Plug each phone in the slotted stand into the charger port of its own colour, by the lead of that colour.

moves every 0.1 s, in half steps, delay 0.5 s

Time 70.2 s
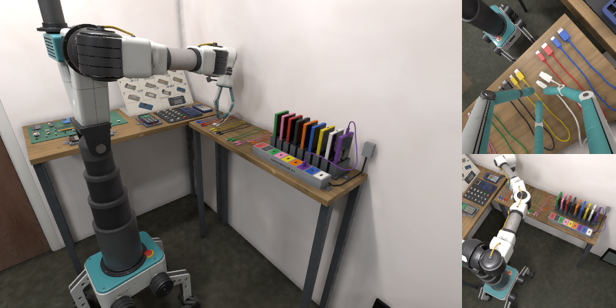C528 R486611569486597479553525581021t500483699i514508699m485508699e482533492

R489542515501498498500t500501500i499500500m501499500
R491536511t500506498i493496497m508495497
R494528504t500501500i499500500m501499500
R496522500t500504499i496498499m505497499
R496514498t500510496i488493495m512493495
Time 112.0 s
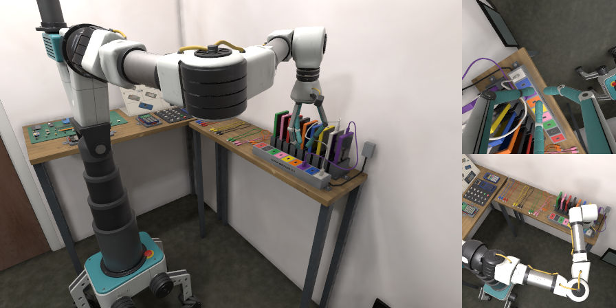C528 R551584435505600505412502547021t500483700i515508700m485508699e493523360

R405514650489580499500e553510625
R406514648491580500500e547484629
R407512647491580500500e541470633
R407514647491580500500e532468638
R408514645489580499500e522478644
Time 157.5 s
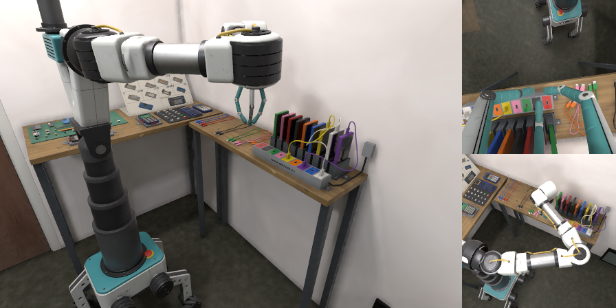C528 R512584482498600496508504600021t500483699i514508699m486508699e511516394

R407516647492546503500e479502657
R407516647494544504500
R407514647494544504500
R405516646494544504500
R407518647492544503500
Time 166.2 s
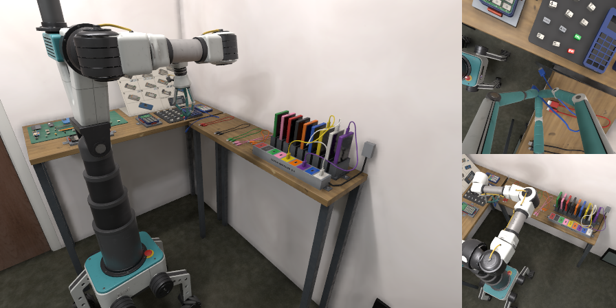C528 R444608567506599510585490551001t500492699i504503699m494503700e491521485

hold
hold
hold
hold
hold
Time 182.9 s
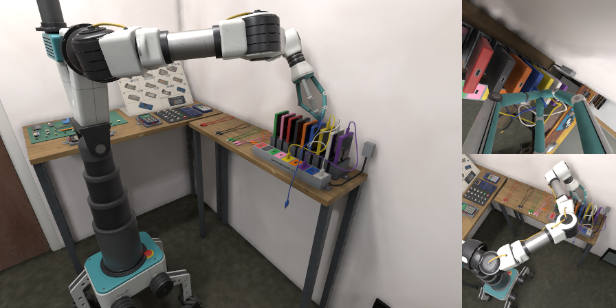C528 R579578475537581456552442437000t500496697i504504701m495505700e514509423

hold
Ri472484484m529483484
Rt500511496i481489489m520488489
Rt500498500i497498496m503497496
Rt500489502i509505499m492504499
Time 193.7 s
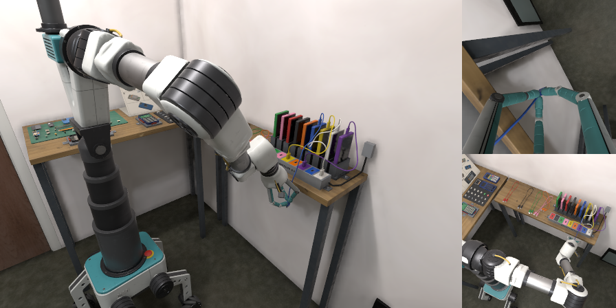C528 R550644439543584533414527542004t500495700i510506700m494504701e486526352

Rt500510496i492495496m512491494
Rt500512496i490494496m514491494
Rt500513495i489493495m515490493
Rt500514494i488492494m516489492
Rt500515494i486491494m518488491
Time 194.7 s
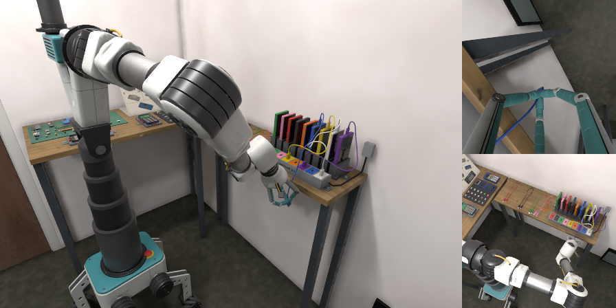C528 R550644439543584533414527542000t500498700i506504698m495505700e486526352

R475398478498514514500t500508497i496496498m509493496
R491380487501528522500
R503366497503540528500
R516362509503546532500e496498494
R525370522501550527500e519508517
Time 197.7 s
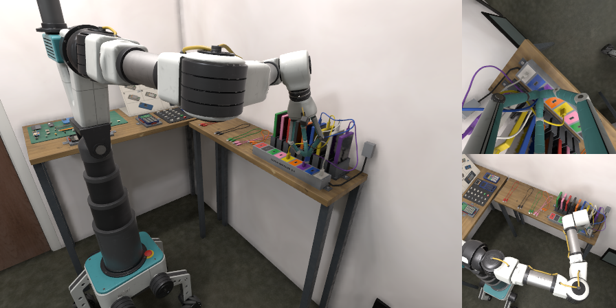C528 R563597440524596515416513553000t500497700i505504698m495505700e490521356

hold
hold
hold
hold
hold
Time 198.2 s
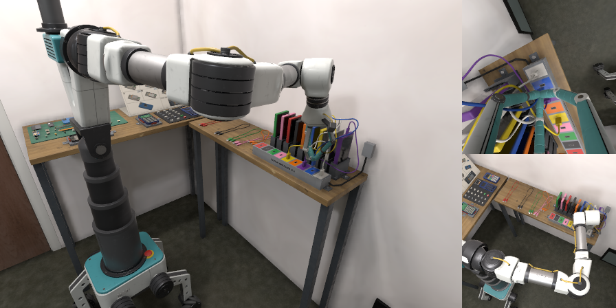C528 R569602441517597520405511529000t500497700i505504698m495505700e493522359

hold
hold
hold
hold
hold
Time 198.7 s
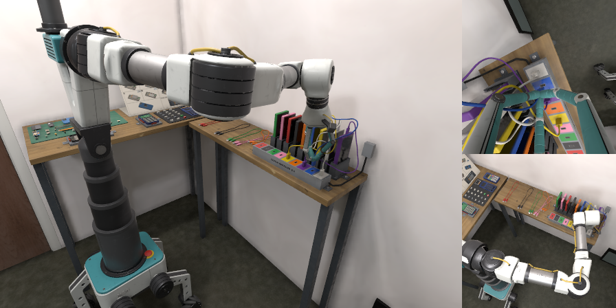C528 R569602441517596520405511529000t500497700i505504698m495505700e493523360

R497504501497500501500
R497510501495500502500
R497514503
R497514503496500500500
R497510501
R497508501
hold
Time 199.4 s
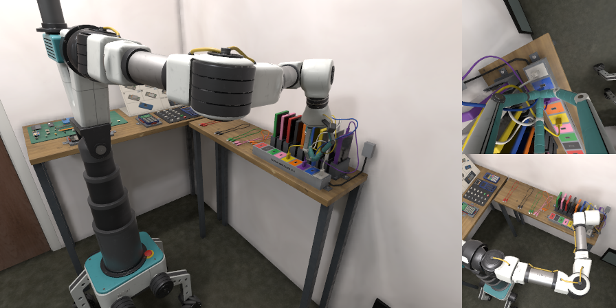C528 R569602441517597519405511529000t500497700i505504698m495505700e494523360

hold
hold
hold
R496506498
R496510498
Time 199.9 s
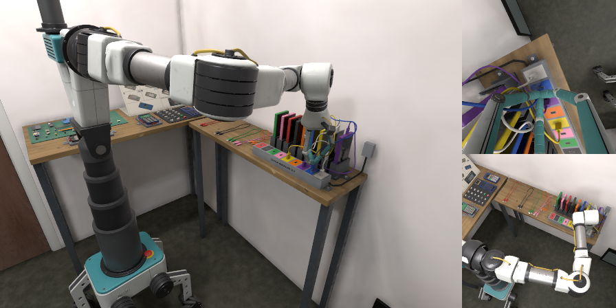C528 R569605441517597517405511529000t500497700i505504697m495505700e494523361

R495514498
R495516498
R495518498
R495522498
R495524498
R495524498
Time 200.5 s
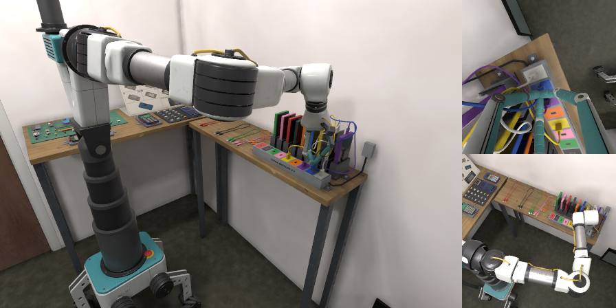C528 R569606441517597517405512529000t500497700i505504697m494504700e494523361

hold
hold
hold
R496512498
R496504498
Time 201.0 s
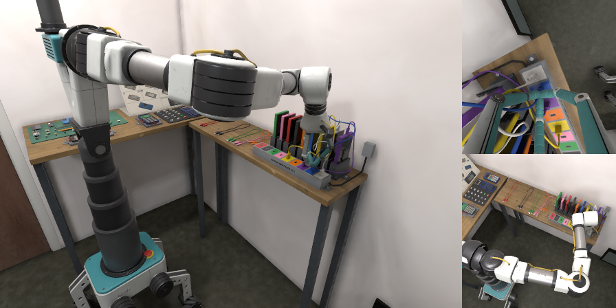C528 R569607441518597518405512529000t500497699i505504697m494504700e494524361

R496498498
R496494498
hold
R496492500
Rt500510496i494496498m511492495
Rt500511496i492495497m513491494
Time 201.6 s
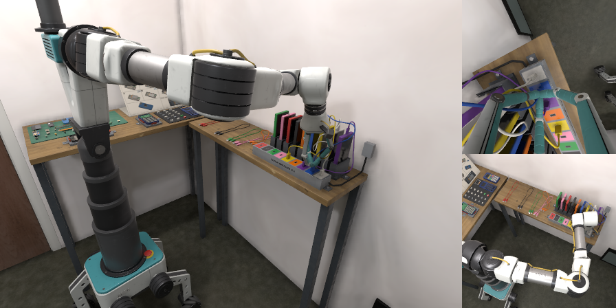C528 R569607441517597517405512529000t500497699i505504697m494504700e494524361

Rt500512496i491494497m514491494
Rt500513495i489493496m515490493
Rt500514494i488492495m517489492
Rt500515494i487491494m518488491
Rt500512494i489493495m516490492
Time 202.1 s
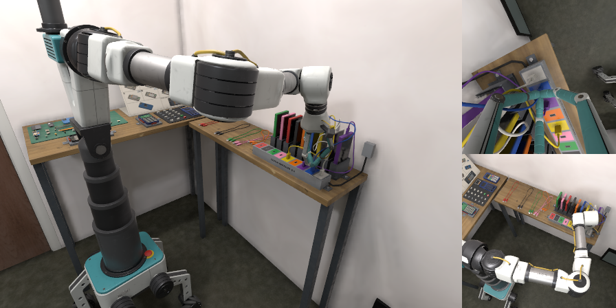C528 R569607441516597517405511529000t500497700i505504698m494504700e494524361

Rt500502497i497497498m506495496
Rt500490499i506503501m495502499
Rt500487500i510505502m491504500
Rt500487501m490505501
Rt500493501m491504501
hold
R497500501
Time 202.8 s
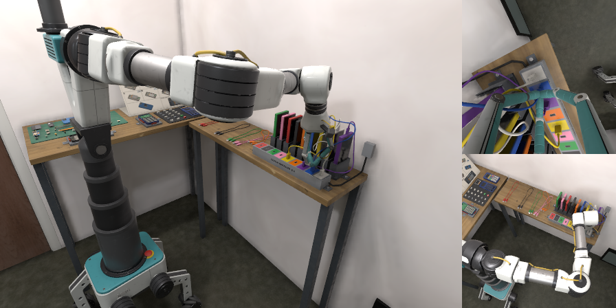C528 R568607441516597517405511529000t500495699i505503698m494504699e494524361

Rm498502500
Rt500505498i493496497m506497498
Rt500513495i484490493m517491494
Rt500519493i476486489m525487490
Ri483490492m518490492
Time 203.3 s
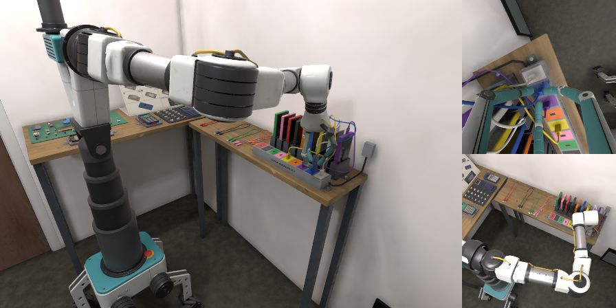C528 R568606441517597517405511529023t500482699i514508700m484509699e494524361

Rt500504500i495497499m506497498
Rt500495503i505503504m496503503
Rt500493503i508504504m493505503
Rt500496502i506503503m496503502
hold
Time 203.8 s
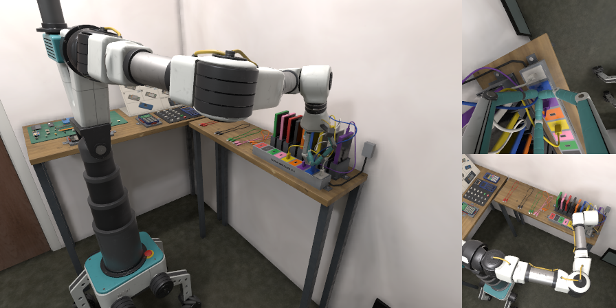C528 R569607441517597517405511529000t500492696i503502695m495502696e494524361

hold
hold
hold
hold
R492464494
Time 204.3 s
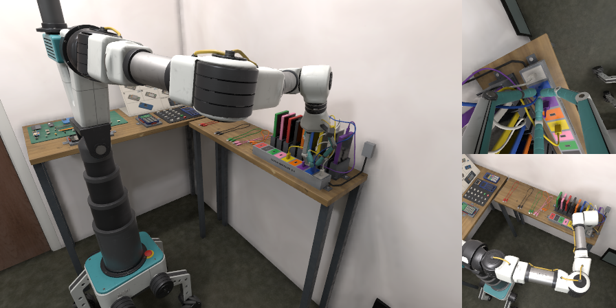C528 R569607441517597517405511529011t500487699i509505699m490506698e494524361

R483434490500502500500
R471410487499512502500
R456408491498524505500t500497501i504503501m497502501
R441422499494544513500t500496501i505503501m496502501
R428440509494562519500
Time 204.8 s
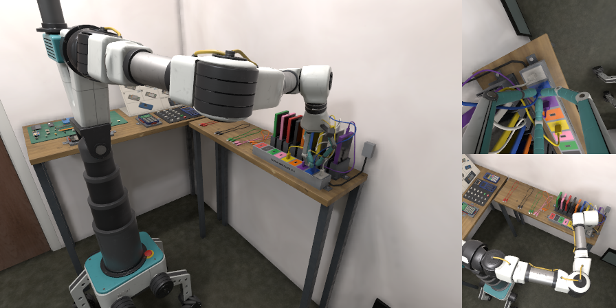C528 R568607441517597517405511529010t500488699i509505699m490506698e494523361

R420452516492574523500i502501500m498501500
R417462519489580524500
R422466526488582525500e526492529
R428474533489582524500
R435482545490582517500
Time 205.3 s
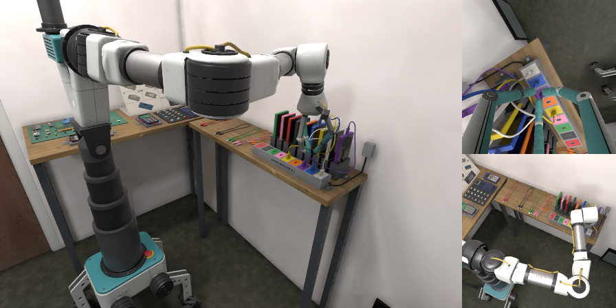C528 R561591439515598513411508544018t500484700i513508700m487508699e492521358

R439490558490584508500
R447500573489586504500
R453506584488586501500e543498570
R460512592489586499500e543502579
R464514593489586499500e541502583
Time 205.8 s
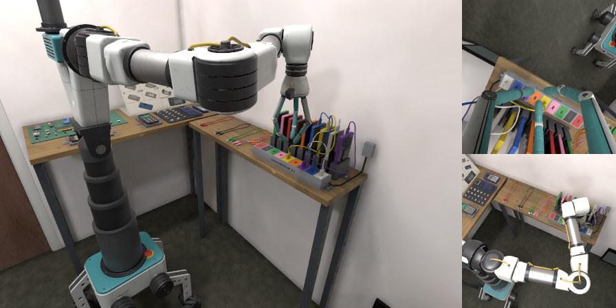C528 R545584443502600501448500585020t500484700i514508700m486508699e497520364

R463514595489586499500e539506588
R463516595489586499500e536506591
R463514595489586499500e531506591
R463514595490586498500e527506591
R466514594490586498500e522506591
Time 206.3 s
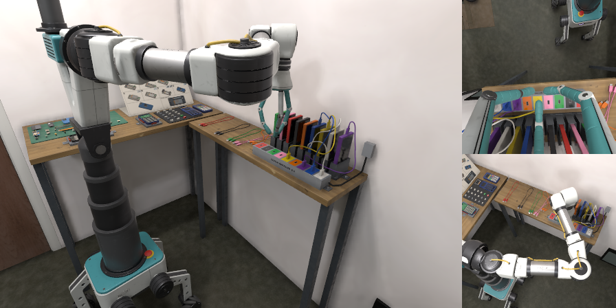C528 R535585459498600493506507600020t500484700i514508700m486508699e506520380

R466516594490584498500
R467518593489584499500
R469520592492584499500
R479528585494578499500
R489540578496568498500
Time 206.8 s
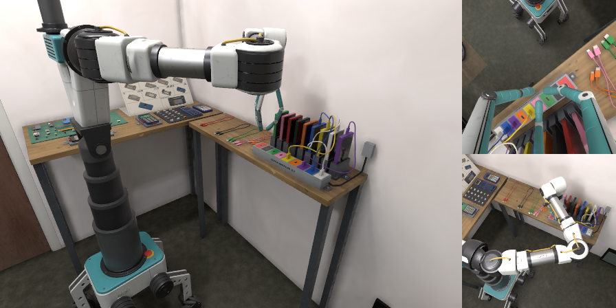C528 R527589478492599488563514577020t500484700i514508700m486508699e513521400

R507560567503546497500
R524576557511524496500e498532528
R536582547515508496500
R537576534515502496500
R525552522512500497500
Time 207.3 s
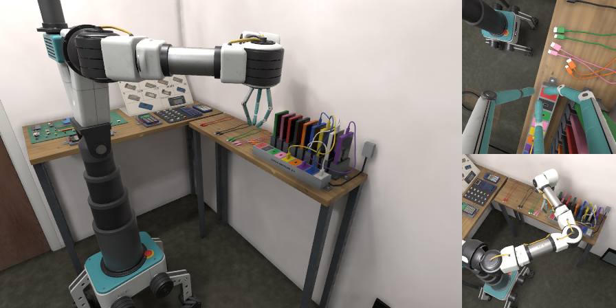C528 R522593497485598488594518528020t500484700i514508700m486508699e515524417

hold
R503506503
hold
hold
hold
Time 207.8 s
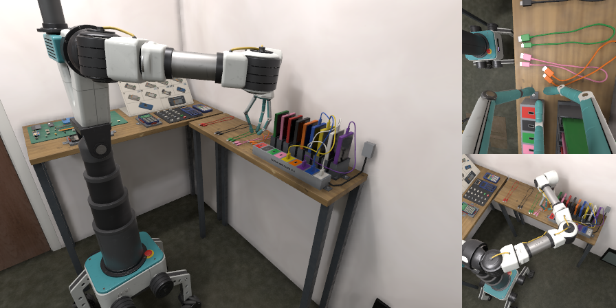C528 R527609509485599496598515514020t500484700i514508700m486508699e514530422

R497512507499506497500t500506500i495497500m504498500
R499526513499512497500
R498538519499518497500m504498500
R501538518499518497500t500504499i496498499m504498499
R499534513t500500499i499500500m502499500
R499528508t500499500
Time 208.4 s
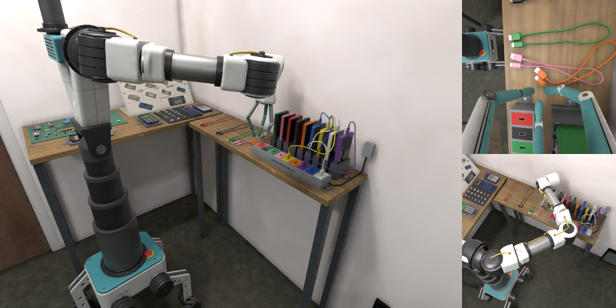C528 R529611510486599499598514514020t500484700i514508700m486508699e514531422

R498520504
R497514501500502500500i501500500
hold
R495504498500498500500
R489504495500486500500
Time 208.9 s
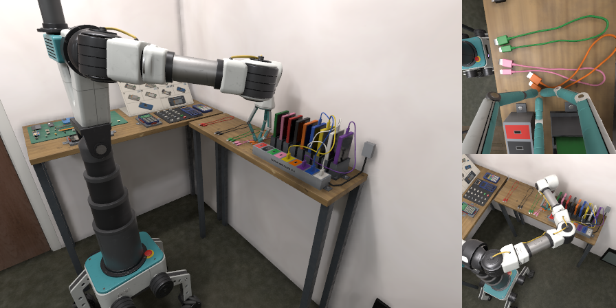C528 R529619513487599499599513504007t500491699i508505699m491505699e514535425

R484504491500470500500
R482504487500458500500e501496498
R481504485499454502500
R479504484498452504500t500497501
R478504486498452505500
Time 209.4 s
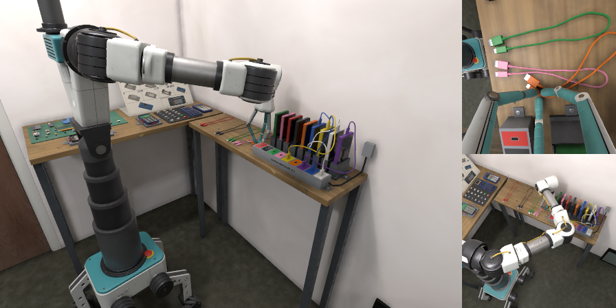C528 R529621513487599499599513504008t500490699i509505699m491505699e514536426

R478504486495452506500t500497501
R478504486493454510500i499498500
R479504484492456514500t500498501
R479504484489460515500t500499501
R475504482488466517500
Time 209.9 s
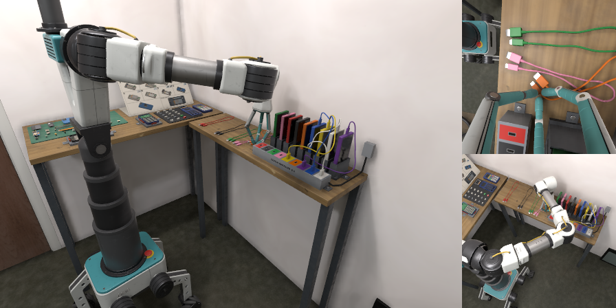C528 R526621511487599496594514532008t500490699i510506700m491505699e514535425

R475504482487474514500i500498500
R481502485491484511500i501498500
R486502492t500501500
Ri502498501
Rt500502500
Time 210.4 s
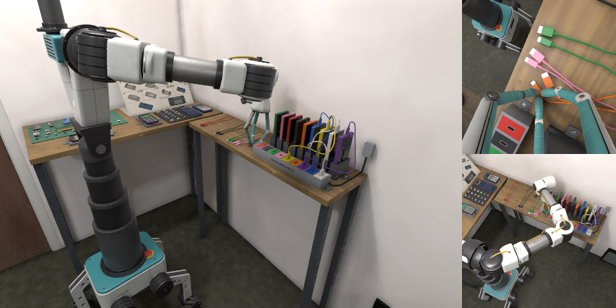C528 R522621508482597486578523558009t500488700i508506699m491505699e513535430

hold
Rt500502499
R494500495498496499500
R488500492498488499500t500502499
R482500487500482500500i500499500
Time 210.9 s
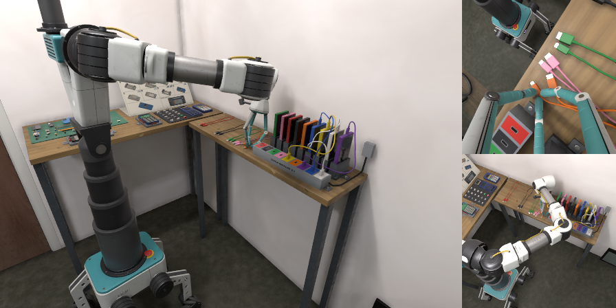C528 R519621505477595480571530564009t500488700i509505699m491505699e513536432

R479500484500478500500
R481500485500480500500
hold
hold
hold
hold
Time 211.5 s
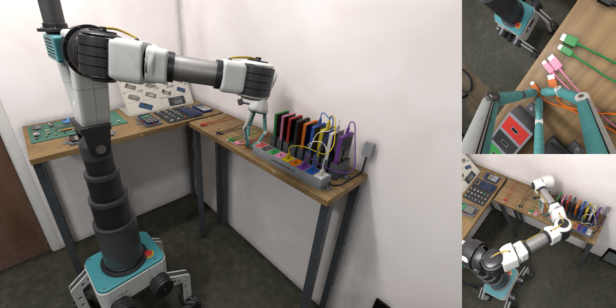C528 R518621504479595478567530568008t500490699i510505700m491505699e513536431

R488500492500512500500i499500499e502496490
R482500485500524500500t500499500
R479500484500536500500
R479500484500542500500t500498501
R482500487500546500500
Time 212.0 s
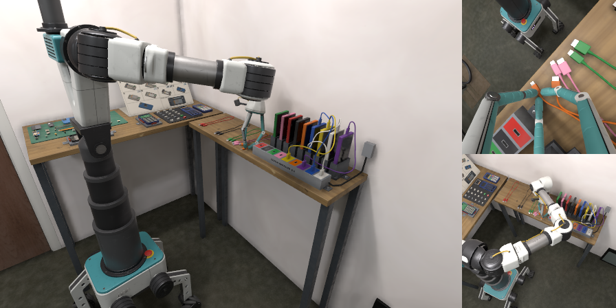C528 R517621503480595477562530573008t500490699i510505700m491505699e513536430

R481500489499546502500
R486500492499534502500i499499500
hold
Rm500499500
R494500499i499500500
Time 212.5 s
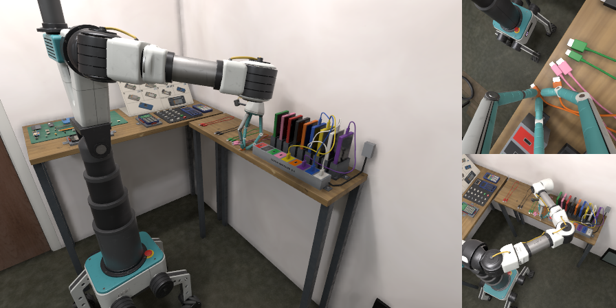C528 R513621501476595482577530557009t500489700i509505699m491506699e514535424

hold
Rt500501500
hold
hold
hold
